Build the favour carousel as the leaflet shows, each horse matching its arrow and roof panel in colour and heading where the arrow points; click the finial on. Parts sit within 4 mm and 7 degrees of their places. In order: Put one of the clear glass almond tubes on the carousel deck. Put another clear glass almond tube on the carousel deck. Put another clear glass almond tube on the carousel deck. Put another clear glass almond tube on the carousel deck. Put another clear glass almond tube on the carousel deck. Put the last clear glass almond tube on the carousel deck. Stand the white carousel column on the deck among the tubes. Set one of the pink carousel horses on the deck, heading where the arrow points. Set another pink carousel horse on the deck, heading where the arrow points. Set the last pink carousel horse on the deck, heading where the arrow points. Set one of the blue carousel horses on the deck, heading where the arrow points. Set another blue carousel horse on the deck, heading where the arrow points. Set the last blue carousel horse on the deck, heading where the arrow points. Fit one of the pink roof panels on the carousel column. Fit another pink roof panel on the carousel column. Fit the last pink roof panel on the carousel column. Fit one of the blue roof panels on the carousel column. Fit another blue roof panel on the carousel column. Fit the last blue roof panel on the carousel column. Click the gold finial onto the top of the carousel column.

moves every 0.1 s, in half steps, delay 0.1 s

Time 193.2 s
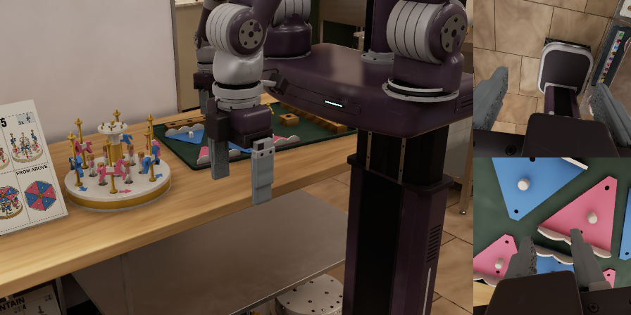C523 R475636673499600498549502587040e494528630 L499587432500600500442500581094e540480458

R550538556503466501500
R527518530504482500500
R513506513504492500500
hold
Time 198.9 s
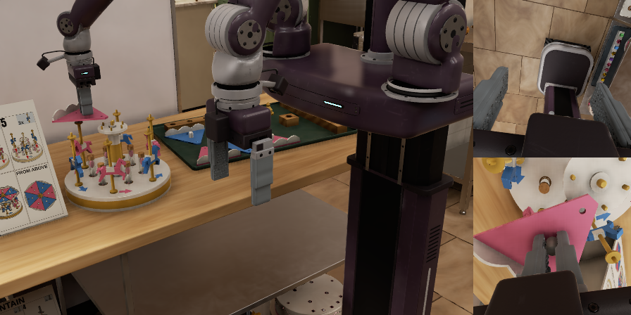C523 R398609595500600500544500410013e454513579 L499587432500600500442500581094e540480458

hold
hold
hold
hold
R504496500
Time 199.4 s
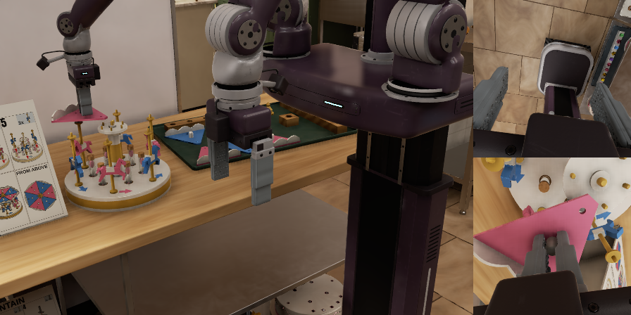C523 R398609595500600500544500410013e454513579 L499587432500600500442500581094e540480458

hold
hold
hold
R504500500
R504504500500502500500
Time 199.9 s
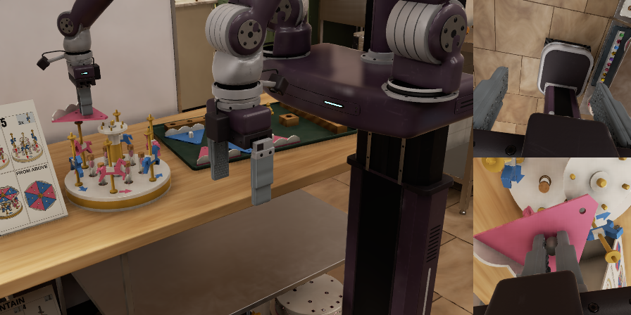C523 R398609595500600500544500410013e454513579 L499587432500600500442500581094e540480458

R506506499
R506506499
R504506500
R504506500
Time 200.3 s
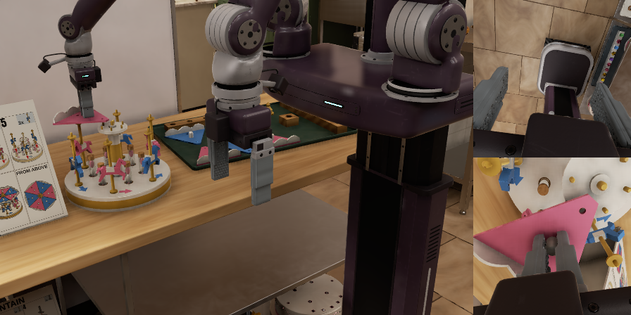C523 R399611595500600500543500410013e454514579 L499587432500600500442500581094e540480458

R503508498
R502508499
R503506501
R503506501
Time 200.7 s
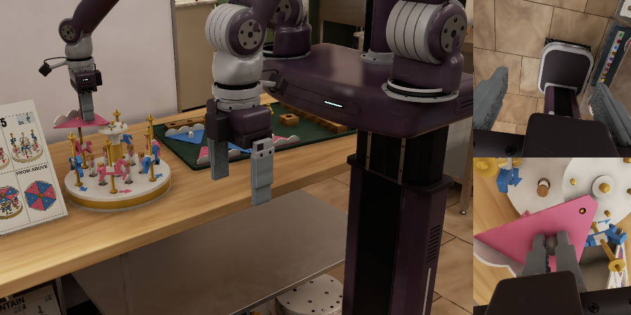C523 R399613595500600500543500410013e453515579 L499587432500600500442500581094e540480458

R503504498
R503500498
hold
hold
R503500501500500500527
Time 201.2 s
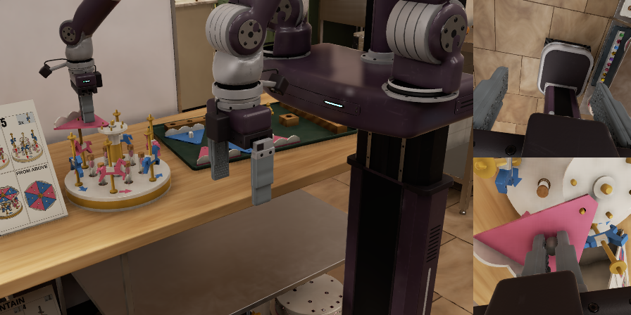C523 R399614595500600500543500410013e453516579 L499587432500600500442500581094e540480458

hold
hold
hold
hold
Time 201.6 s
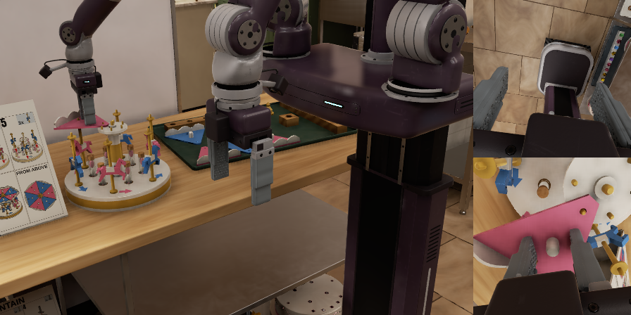C523 R399615595500600500543500410040e453516579 L499587432500600500442500581094e540480458

hold
hold
R503484498
R502466499
R503434501
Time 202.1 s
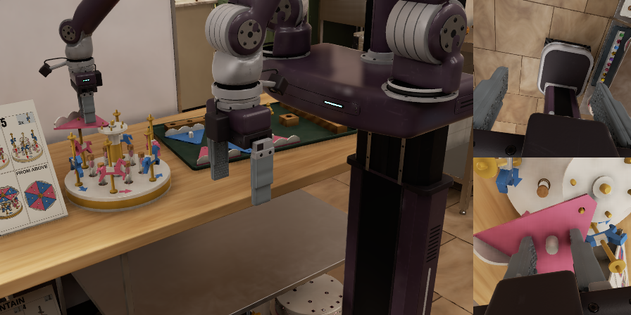C523 R399612595500600500543500410040e453515579 L499587432500600500442500581094e540480458

R508410502
R525414511500496500500
R545436524500492500500
R575464544500488500500
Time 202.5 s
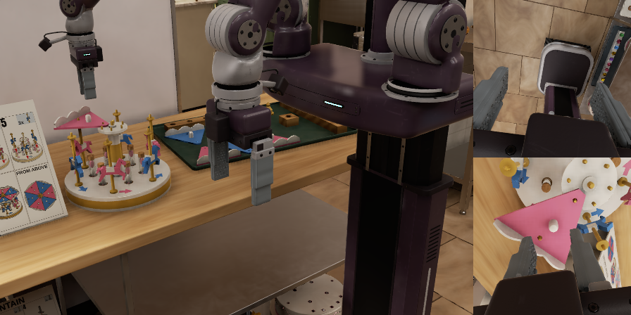C523 R402596597499600501545501411040e458504579 L499587432500600500442500581094e540480458

R602486558499484498500
R615496564499482498500
R619498566499480498500
R622504567501480497500
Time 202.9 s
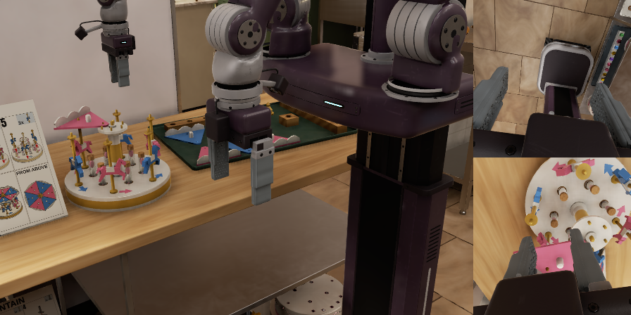C523 R423593610498600500556501417040e470492585 L499587432500600500442500581094e540480458

R622514567501480497500
R622536567501480497500
R620556568502480499500
R622568567500480500500
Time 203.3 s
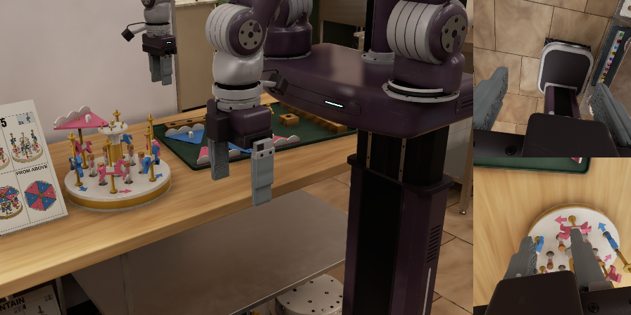C523 R449599625499600500568501427040e482488594 L499587432500600500442500581094e540480458

R621574565502480499500
R621580565502480499500
R621578565502480499500
R622578567502480499500
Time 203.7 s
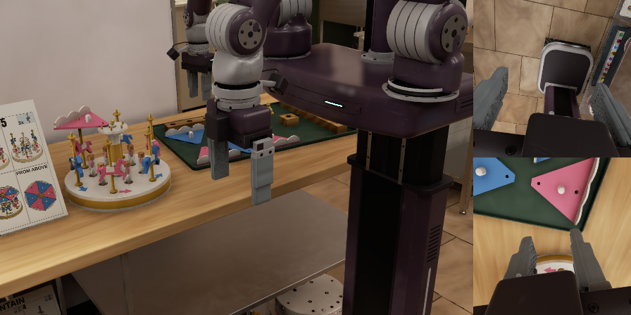C523 R471614638498600499577501436040e491496610 L499587432500600500442500581094e540480458

R621578565502480499500
R620580564503480498500
R618578565503480498500
R611570562502482499500
